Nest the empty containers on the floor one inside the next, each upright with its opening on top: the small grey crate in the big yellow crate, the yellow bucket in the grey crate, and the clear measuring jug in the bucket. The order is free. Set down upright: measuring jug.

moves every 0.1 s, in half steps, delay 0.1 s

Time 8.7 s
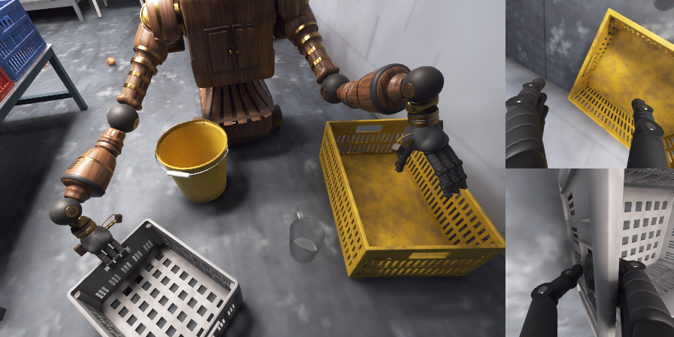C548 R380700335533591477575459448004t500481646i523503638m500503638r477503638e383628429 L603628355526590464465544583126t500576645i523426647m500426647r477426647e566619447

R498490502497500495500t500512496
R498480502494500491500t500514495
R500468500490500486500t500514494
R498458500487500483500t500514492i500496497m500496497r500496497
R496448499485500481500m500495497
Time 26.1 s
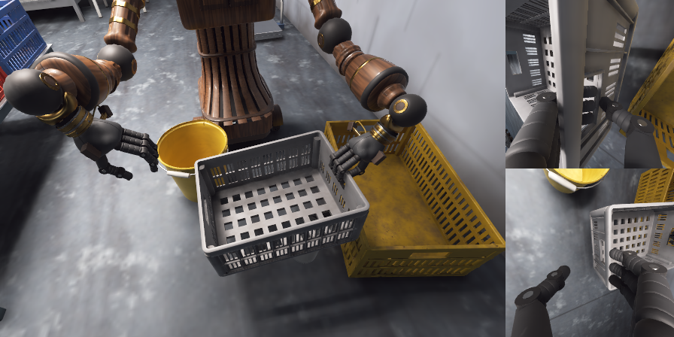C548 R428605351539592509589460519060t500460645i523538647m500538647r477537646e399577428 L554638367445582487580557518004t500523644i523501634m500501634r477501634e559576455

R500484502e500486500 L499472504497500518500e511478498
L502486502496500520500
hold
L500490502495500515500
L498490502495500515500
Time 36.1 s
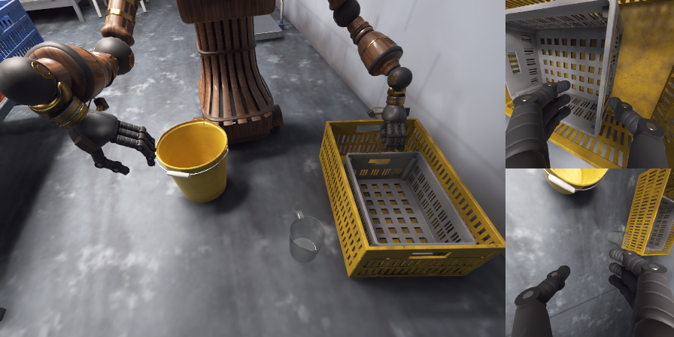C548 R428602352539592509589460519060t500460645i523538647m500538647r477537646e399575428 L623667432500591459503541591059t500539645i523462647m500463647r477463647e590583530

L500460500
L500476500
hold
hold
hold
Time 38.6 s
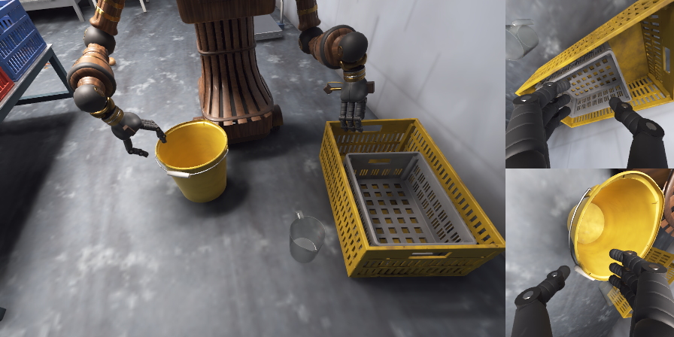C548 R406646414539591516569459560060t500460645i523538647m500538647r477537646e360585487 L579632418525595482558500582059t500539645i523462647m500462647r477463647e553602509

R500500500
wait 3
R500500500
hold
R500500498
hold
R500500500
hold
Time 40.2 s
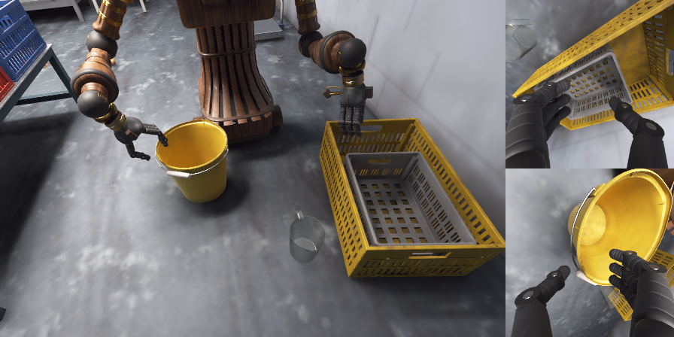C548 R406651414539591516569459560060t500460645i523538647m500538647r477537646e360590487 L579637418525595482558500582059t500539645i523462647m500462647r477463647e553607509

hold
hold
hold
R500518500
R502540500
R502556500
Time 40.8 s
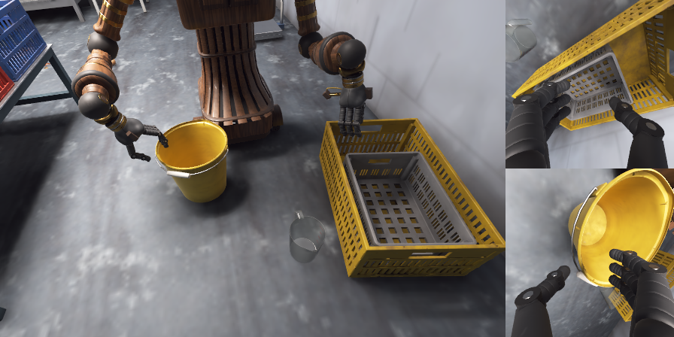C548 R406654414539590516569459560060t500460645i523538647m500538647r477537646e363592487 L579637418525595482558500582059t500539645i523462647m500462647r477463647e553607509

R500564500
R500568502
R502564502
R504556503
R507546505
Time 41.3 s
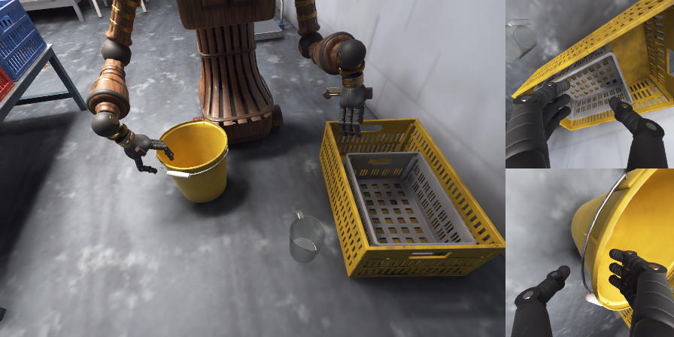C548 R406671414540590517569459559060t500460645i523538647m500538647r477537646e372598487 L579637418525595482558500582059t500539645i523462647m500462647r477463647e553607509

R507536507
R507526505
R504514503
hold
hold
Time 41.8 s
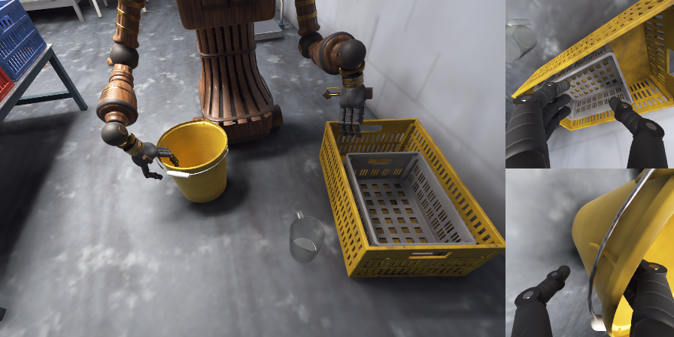C548 R408679416539591516569459560060t500460645i523538647m500538647r477537646e376600487 L579637418525595482558500582059t500539645i523462647m500462647r477463647e553607509

hold
Rt500505500i500495500m500495500r500495500
hold
Rt500505500i500495500m500495500
Rt500505500i500495500m500495500r500495500
Rt500505500i500495500m500495500r500495500
Rt500505500i500495500m500495500r500495500
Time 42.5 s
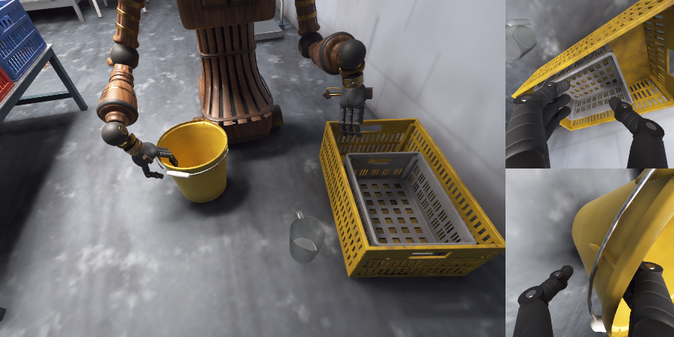C548 R408679416539591516569459560047t500466645i523531647m500531647r477531646e376600488 L579637418525595482558500582059t500539645i523462647m500462647r477463647e553607509

Rt500506500i500495500m500495500r500495500
Rt500506500i500495500m500495500r500495500
Rt500506500i500495500m500495500r500495500
Rt500506500i500495500m500495500r500495500
Rt500506500i500495500m500495500r500495500
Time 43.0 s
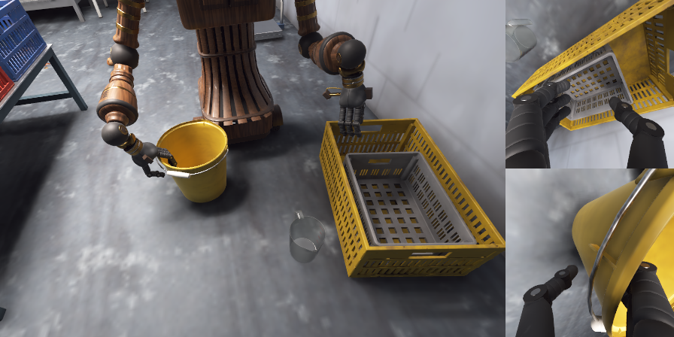C548 R408679416539591516569459560032t500474645i523524647m500524647r477524646e376600488 L579637418525595482558500582059t500539645i523462647m500462647r477463647e553607509

Rt500506500i500495500m500495500r500495500
Rt500506500i500495500m500495500r500495500
Rt500506500i500495500m500495500r500495500
Rt500506500i500495500m500495500r500495500
Rt500506500i500495500m500495500r500495500
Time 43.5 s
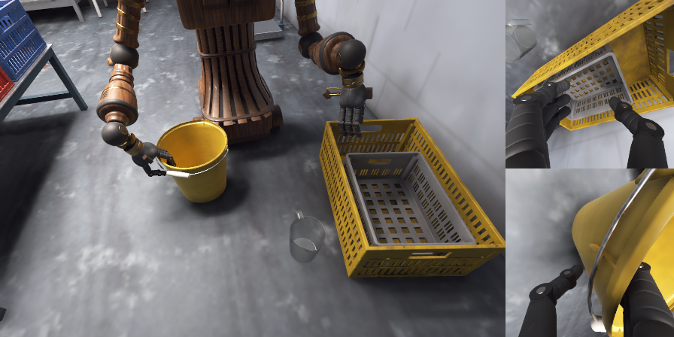C548 R408679416539591516569459560017t500482645i523517647m500517647r477517646e376600488 L579637418525595482558500582059t500539645i523462647m500462647r477463647e553607509

Rt500506500i500495500m500495500r500495500
Rt500506500i500495500m500495500r500495500
Rt500506500i500495500m500495500r500495500
Rt500506500i500495500m500495500r500495500
Rt500506500i500494500m500494500r500495500
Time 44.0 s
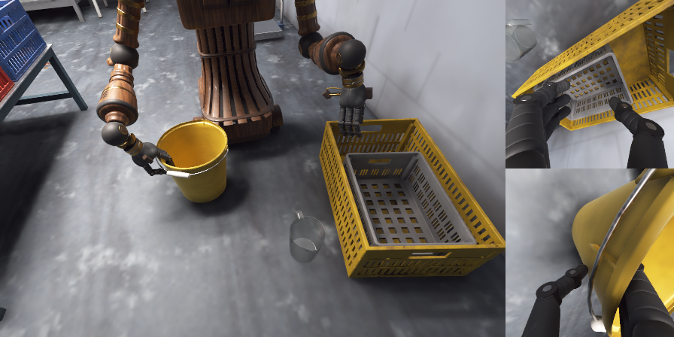C548 R408679416539591516569459560003t500490645i523511647m500510647r477511647e376600488 L579637418525595482558500582059t500539645i523462647m500462647r477463647e553607509

Rt500501500i500499500m500494500r500500499
Rt500506497i500496498m500497498r500497498
Rt500514492i500492496m500493496r500492496
Rt500522487i500487494m500489494r500488495
Rt500522487i500487494m500488494r500487495
Ri500487494r500488495
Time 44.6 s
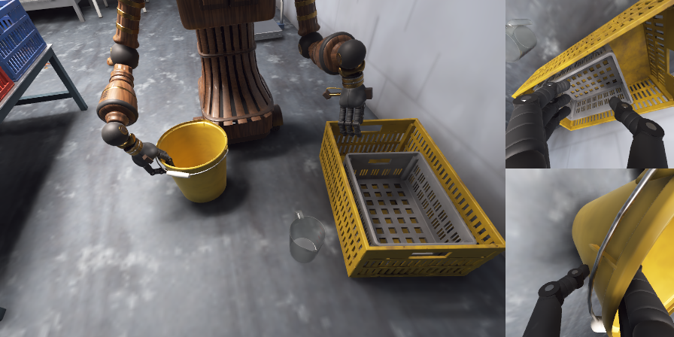C548 R408679416539591516569459560000t500492644i523509647m500508646r477509646e376600488 L579637418525595482558500582059t500539645i523462647m500462647r477463647e553607509

hold
R500490500
R500478500503500496500
R498464498503500494500
R498452498505500493500
R504442499508500489500i500491496r500485494
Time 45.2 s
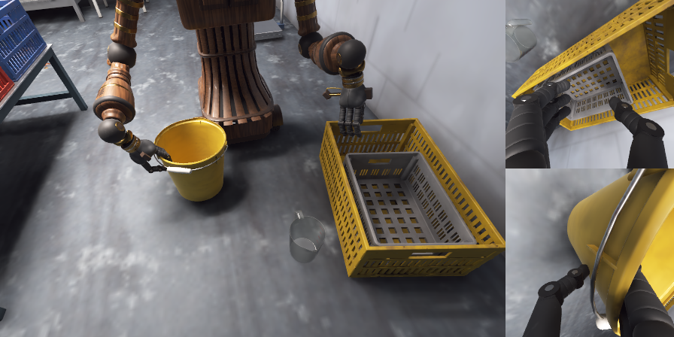C548 R407672416541589518569457559000t500492645i523507645m500508646r477512647e372598487 L579637418525595482558500582059t500539645i523462647m500462647r477463647e553607509

R513430494509504487500
R531432488508510489500 L492496500500502502500
R556446484505516493500 L478492500499506506500
R579460479503522494500i500493497r500483492 L462490499500512512500
R590472477501526496500 L449488498499516516500
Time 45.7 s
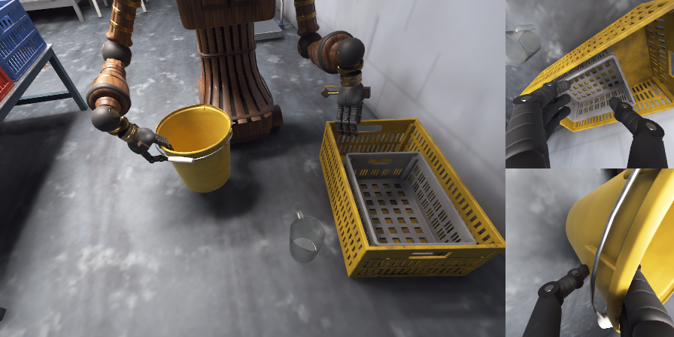C548 R419657412548586516572451549000t500492644i523507646m500508646r477511647e373598486 L575636418519596481561503579059t500539645i523462647m500462647r477463647e552607509

R592480475501528496500 L437484498499520518500
R590482477503526496500 L427480500498524522500
R584482477503524494500 L421478499497526524500
R579484479501522494500 L417480498499526524500
R573488479501520496500 L419478499499526524500
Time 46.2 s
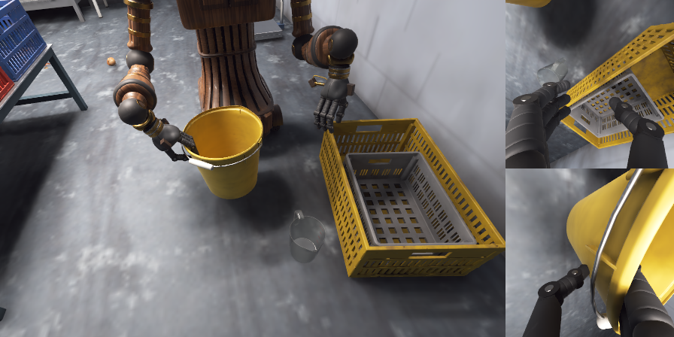C548 R443653405552585504581449530000t500492644i523507646m500508646r477511647e393607486 L554631417495597478575518563059t500539645i523462647m500462647r477463647e544608508

R569490483501520496500 L423480497500526522500
R560492485501518496500 L429482499498524520500
R554496486501516496500 L437482498498520520500
R549502487500514498500 L443484499499518518500
R543508490500512498500 L449488498499516516500
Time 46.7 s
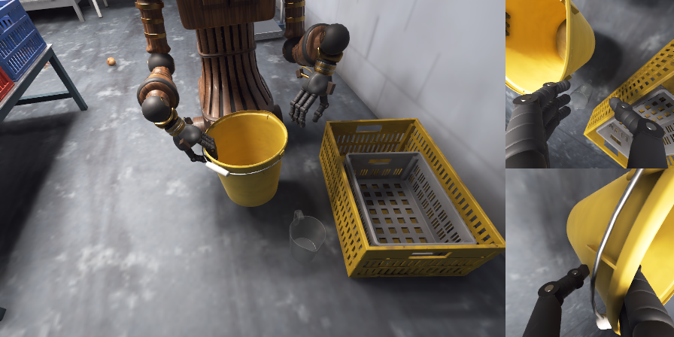C548 R459652401552585496585449516000t500492644i523507646m500508646r477511647e411609487 L535626417473594480582534546059t500539645i523462647m500462647r477463647e535609504

R530512494499508496500 L458490498500514512500
R517518497499504496500 L465490499500512510500
R506516499 L476492499500508508500
R502506500500502498500 L488496500
hold
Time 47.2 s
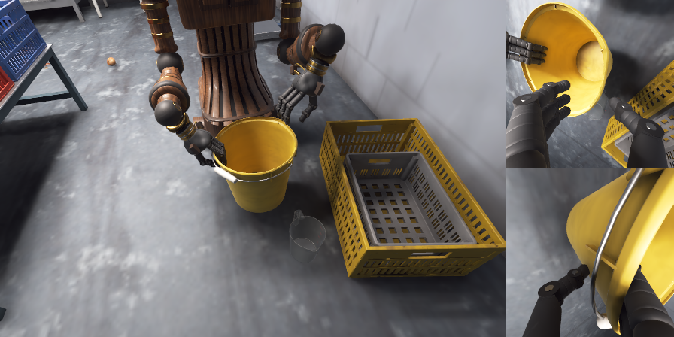C548 R464657400552585494585449512000t500492644i523507646m500508646r477511647e417610487 L526624417463591483583541539059t500539645i523462647m500462647r477463647e531608502

hold
hold
L501516504500500498500
L500534508499500496500
L498548508499500496500
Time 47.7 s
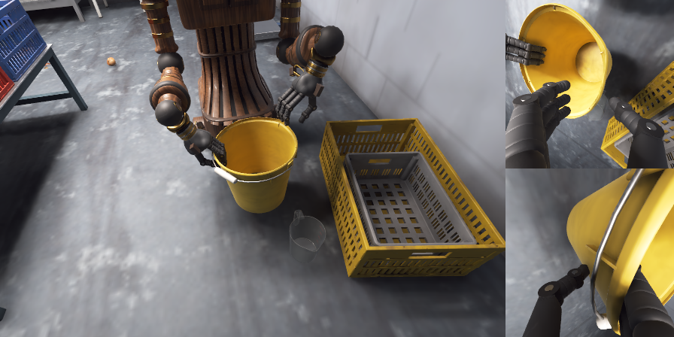C548 R464657400551586494585450512000t500492644i523507646m500508646r477511647e417610488 L527627417465592483583540539059t500539645i523462647m500462647r477463647e530609504

L499556506501500496500
Ri500493498r500483492 L499562504
L500564502
L500560500
L498554500
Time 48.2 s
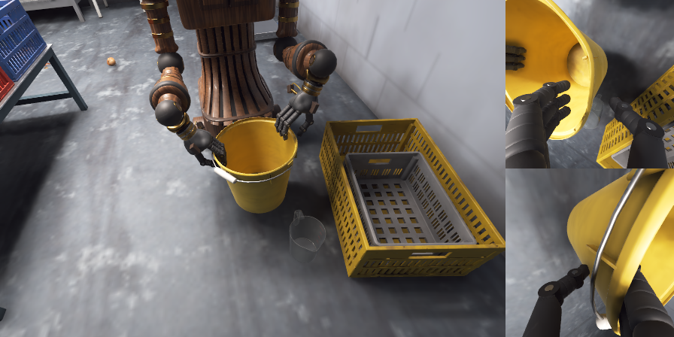C548 R464657400551586494585450512000t500492644i523508646m500508646r477511647e417610488 L526644418466593483584538539059t500539645i523462647m500462647r477463647e528609510

L494546499
L491538496
L491530496
L494522497
L498512500
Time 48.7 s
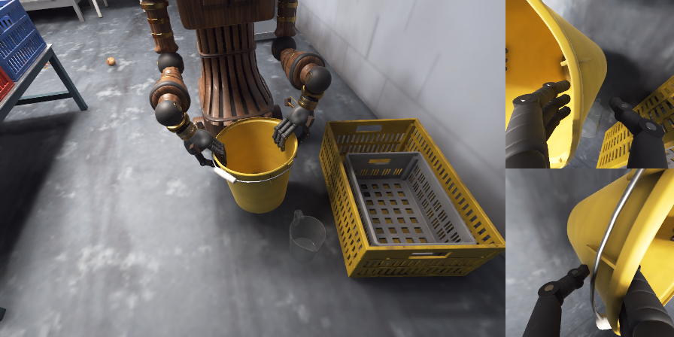C548 R464657400551586494585450512000t500492644i523508646m500508646r477511647e417610488 L525654417466592483584538539059t500539645i523462647m500462647r477463647e526609511

hold
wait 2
Lt500495500i500505500m500505500r500505500
hold
Lt500495500i500505500m500505500r500505500
Rt500521489r500482491 Lt500495500i500505500m500505500r500505500
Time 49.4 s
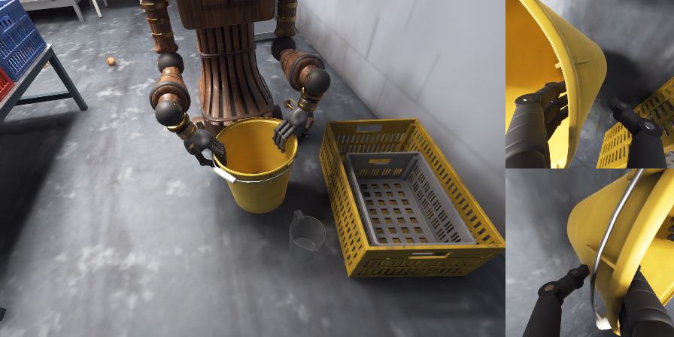C548 R464657400551586494585450512000t500492644i523508646m500508646r477511647e417610488 L524655417466593483584538539051t500536645i523467647m500467647r477467647e526609511

Lt500495500i500505500m500505500r500505500
Lt500495500i500506500m500506500r500505500
R500496500499500496500 Lt500494500i500506500m500506500r500505500
Lt500494500i500506500m500506500r500506500
Lt500494500i500506500m500506500r500506500
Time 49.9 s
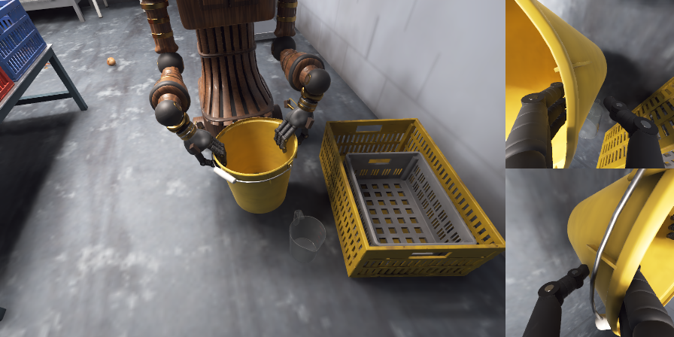C548 R464656400552585493585449513000t500492645i523508646m500508646r477510647e417610488 L524655417466593483584538539037t500529645i523474647m500474647r477474647e526609511

Lt500494500i500506500m500506500r500506500
Lt500494500i500506500m500506500r500506500
Lt500494500i500506500m500506500r500506500
Lt500494500i500506500m500506500r500506500
Lt500494500i500506500m500506500r500506500
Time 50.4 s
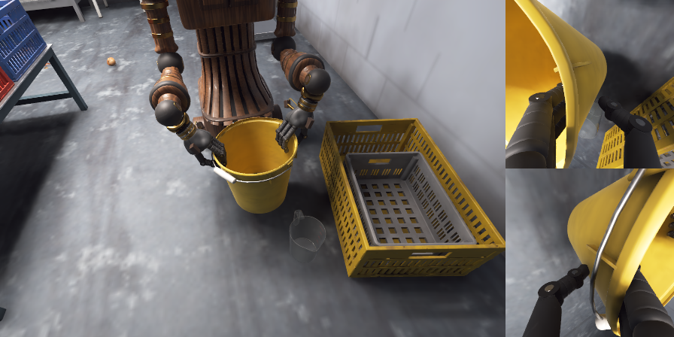C548 R464657400552585493585449513000t500492645i523508646m500508646r477510647e417610488 L524655417466593483584538539021t500521645i523483647m500483647r477482647e526609511

Lt500494500i500506500m500506500r500506500
Lt500494500i500506500m500506500r500506500
Lt500494500i500506500m500506500r500506500
Lt500494500i500506500m500506500r500506500
Lt500494499i500506499m500506499r500501499
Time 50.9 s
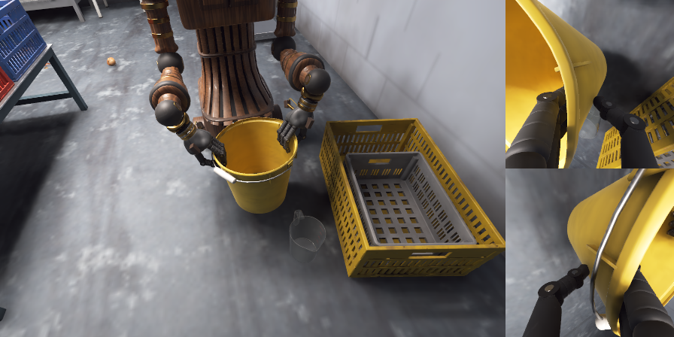C548 R464657400552585493585449512000t500492645i523508646m500508646r477510647e417610488 L524655417466592483584538539004t500513645i523490647m500491647r477489648e526609511

Lt500494499i500502499m500505499
Lt500492496i500505497m500504498r500507497
Lt500484492i500510496m500508496r500512496
R498498500500500498500 L500500500498500502500t500481490i500512495m500510495r500514495
R498496500500500500500 L500498500497500506500
R500496500499500504500 L502498502496500509500
R500496500499500506500 L502498502494500509500t500480489i500513494m500511495r500514494
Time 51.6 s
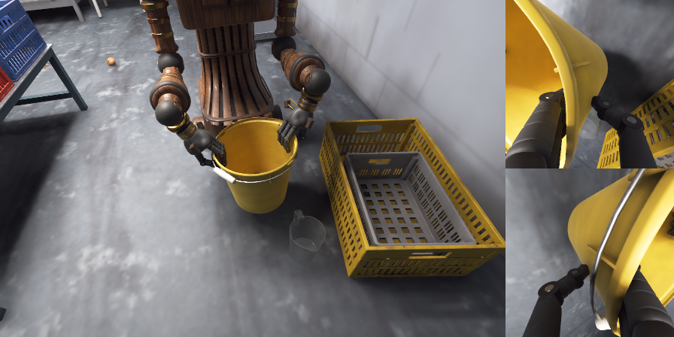C548 R464656400550586493586451513000t500492645i523508647m500508646r477510647e418610488 L524654417464591482583541538000t500510645i523492647m500493646r477490647e528610512

R500496500499500506500 L502500502494500509500t500479489m500512495r500515494
R500496500499500506500 L502498500496500509500
L502498500496500509500
hold
hold
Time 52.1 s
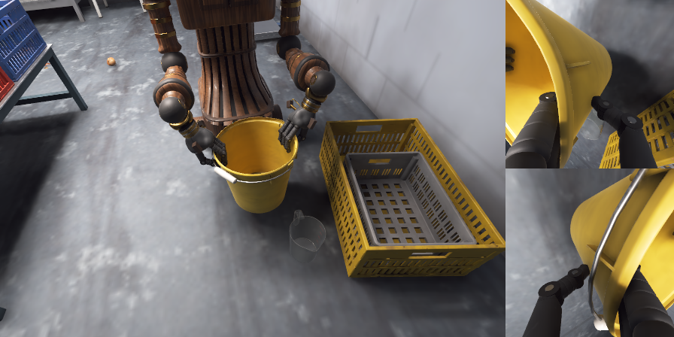C548 R464656400546588493588455514000t500492644i523508647m500509646r477510647e420610488 L525655418457588479580548537000t500510645i523492647m500494647r477490647e532610514

hold
R500502500501502504500t500510496i500496499m500494498r500490496
Rt500501500i500499500m500499500r500499500
Rt500499500i500501500m500501500r500501500
Rt500497500i500503500m500503500r500503500
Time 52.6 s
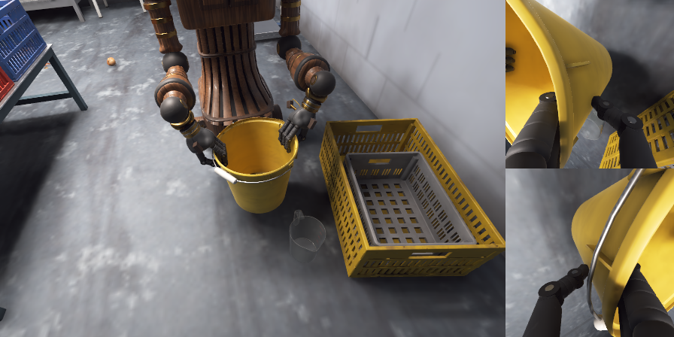C548 R464656400544589493589457513001t500491645i523509647m500509647r477512647e421609488 L525655418458588479580547537000t500510645i523492647m500494647r477491647e532610514

Rt500496499i500504499m500504499r500503499
Rt500491499i500508499m500508499r500507499
Rt500483500i500516500m500515500r500516500
Rt500477500i500517500m500521500r500518500
Rt500477500i500521500m500519500r500519500
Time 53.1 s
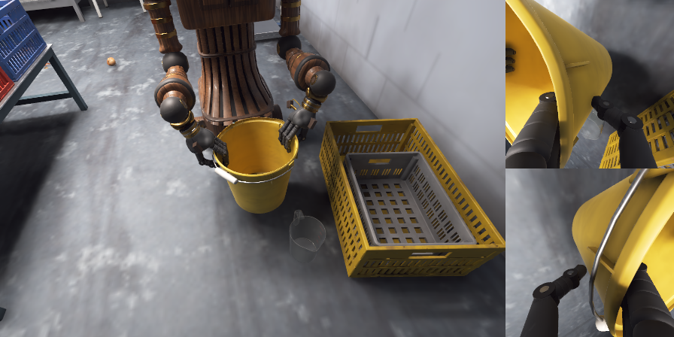C548 R464656400544589493589457513022t500480645i523520647m500520647r477522647e421609488 L525655417458588479580547537000t500511645i523492647m500494647r477491647e532610514

Rm500514500
hold
hold
Rt500498500
hold
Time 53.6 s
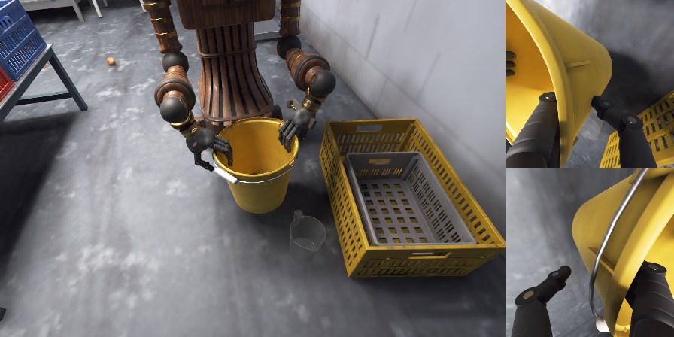C548 R464656400544589493589457513059t500461645i523537646m500537647r477538647e421609488 L525655417458588479580547537000t500511645i523492647m500494647r477491647e532610514

R500488500
R500470500
R500450500
R500434500
R498418500
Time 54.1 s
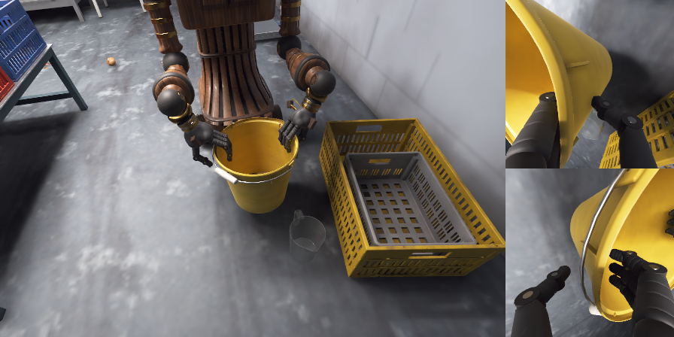C548 R464647400544589493589457513059t500461645i523538646m500537647r477538647e422609487 L525655417458588479580547537000t500511645i523492647m500494647r477491647e532610514

R494406501
R474414507
R442438513
R419464517
R415480518
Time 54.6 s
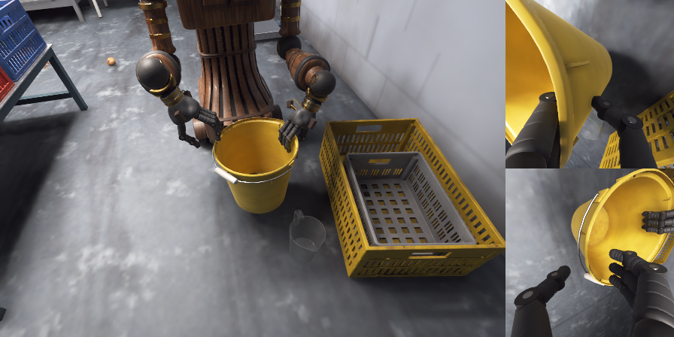C548 R453628402544589493589457513059t500461645i523538646m500538647r477538647e407609483 L525655417458588479580547537000t500511645i523492647m500494647r477491647e532610514

R421488519 L500496500
R430492517
R438492515
R449492513
R464496509
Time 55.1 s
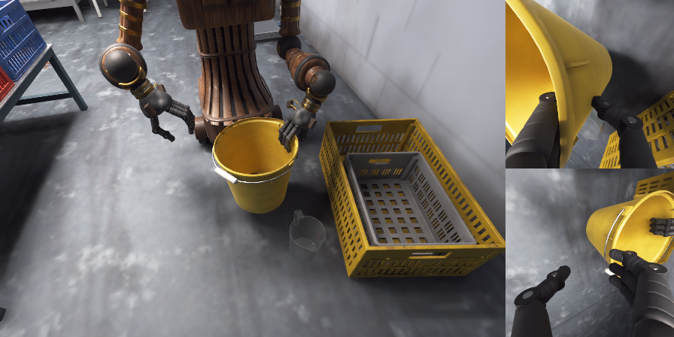C548 R435625406544589493589457513059t500461645i523538646m500538647r477538647e375599485 L525655417458588479580547537000t500511645i523492647m500494647r477491647e532610514

R483498503
hold
hold
hold
R503494484495504503500 L500482500
R506486467493510507500 L500468500
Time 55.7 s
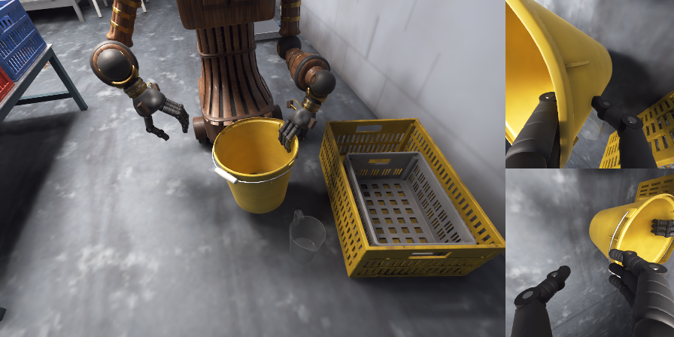C548 R432625406544589493589457512059t500461645i523538646m500538647r477538647e372598485 L525655417458588479580547537000t500511645i523492647m500494647r477491647e532610514

R507480452490514508500 L500454500499500506500
R509476441488518510500 L500444500
R512470429487522514500 L504428499499498506500
R514468419485524515500 L508420500499496506500
R514466419483524515500 L518414501499494506500
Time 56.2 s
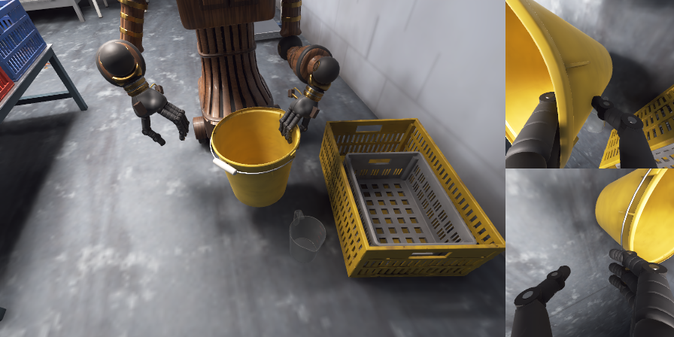C548 R435619390533592477594467501059t500461645i523538646m500538647r477538647e391604474 L525640417457588479579548538000t500511645i523492647m500494647r477491647e535610511

R513468423483522515500 L531408500497488506500
R512470429485522513500 L549410499497480504500
R512474435488520512500 L563420500499474504500
R511478443488516512500 L577436501499470504500
R509480451488514510500 L586452500497466504500
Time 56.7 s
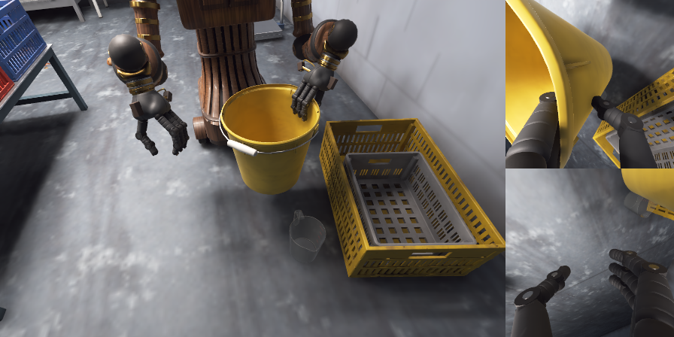C548 R438611370515590460596477486059t500461645i523538646m500538647r477538647e413604462 L538617417461587472571548551000t500511645i523492647m500494647r477491647e557606510

R506482458490514508500 L590462499495464503500
R504486466493510507500 L590470499495464503500
R503492482495506503500 L588474499497464504500
L587474501497462504500
L589472501496462501500
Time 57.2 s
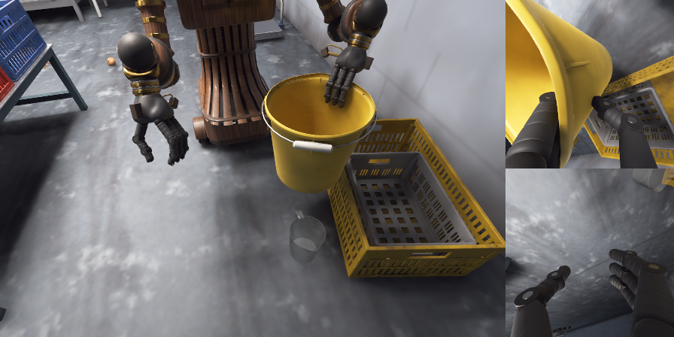C548 R439608361506588453596482478059t500461645i523538646m500538647r477538647e420603459 L563609417472587460549549572000t500511645i523492647m500494647r477491647e590589520

L590472499496464501500
L588474499496464501500
L588476499496464501500
R500498500 L588480499496464501500
L588486497496464501500
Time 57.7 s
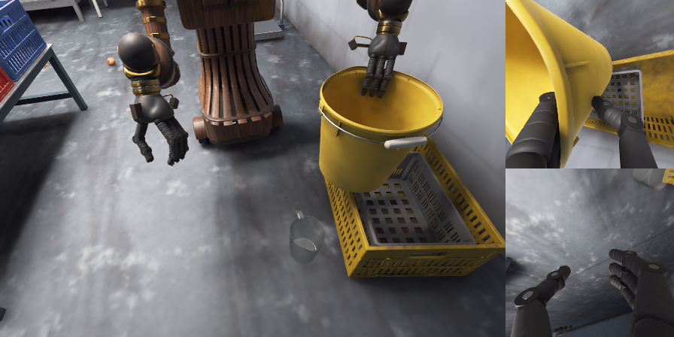C548 R439608361506588453596482478059t500461645i523538646m500538647r477538647e420603459 L588603417488587453522549585000t500511645i523492647m500494647r477491647e611562529

L584496496496464501500
L580508497496466499500
L574526498496470499500
L564538496496474499500
L547550497496480499500
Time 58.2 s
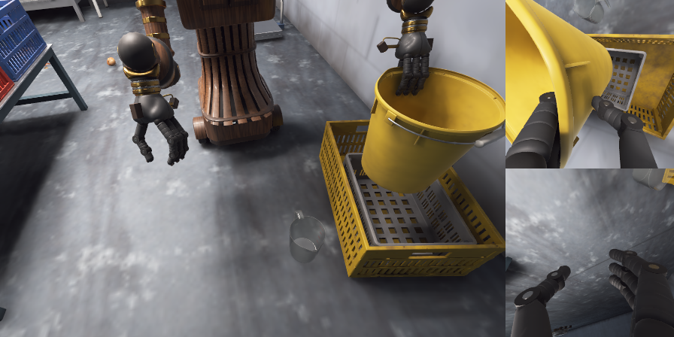C548 R439608361506588453596482478059t500461645i523538646m500538647r477538647e420603459 L610606416502587451494549587000t500511645i523492647m500494647r477491647e613556530

L533556498496486497500
L518556499496492497500
L510552500496496499500
L504546499
L500540498
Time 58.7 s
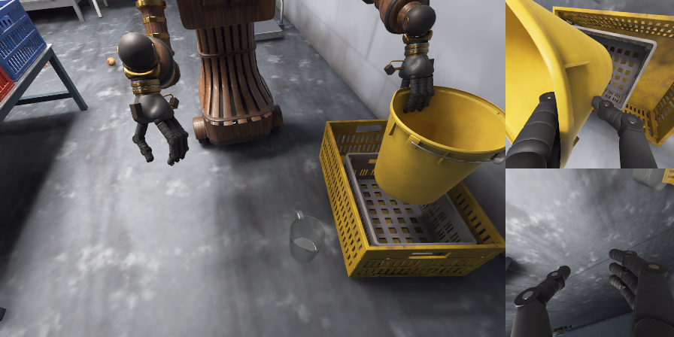C548 R439608361506588453596482478059t500461645i523538646m500538647r477538647e420603459 L617621416507588452486548586000t500511645i523492647m500494647r477491647e606570530

L500532500
L500524500
L500512500
hold
L498496500494500499500
